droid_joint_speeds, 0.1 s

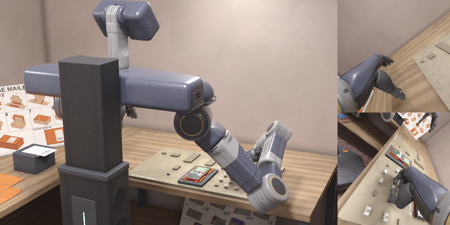R joints 71 47 -72 92 85 -95 -73, 407 -246 16, 0 5 -100, 6 100 5, 5, tips 18 33 106, 18 61 108, 6 43 74, -10 40 66, -21 39 60. L joints 7 25 8 128 9 -101 -9, 467 250 162, 26 0 -97, -97 0 -26, 96, tips 15 12 123, 21 -106 124, 4 -106 125, -13 -107 122, -28 -104 102. Torso joints 519. Base. Camera -1191 -782 760, 86 44 -28, 45 -89 -2

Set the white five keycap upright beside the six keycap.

[0.00, 0.00, 0.00, 0.00, 0.00, 0.00, 0.00, 0.95, 0.000, 0.000, 0.000, 0.000, 0.000, 0.000, 0.000, 0.000, 0.000, 0.000, 0.000, 0.000, 0.000, 0.000, 0.000, 0.00, 0.00, 0.00, 0.00, 0.00, 0.00, 0.00, 0.00, 0.000, 0.000, 0.000, 0.000, 0.000, 0.000, 0.000, 0.000, 0.000, 0.000, 0.000, 0.000, 0.000, 0.000, 0.000, 0.000, 0.000, 0.000, 0.00]
